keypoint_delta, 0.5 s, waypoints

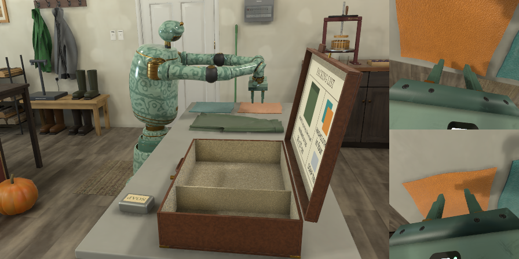R 360 477 1959, 2 99 13, -99 0 14, 46. L 396 482 2159, -2 99 -12, -99 0 16, 46. Base. Camera 546, -1 31 95, 100 4 0

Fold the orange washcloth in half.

R512542504501501489501501493 L512537482502501513502501509 B500500500
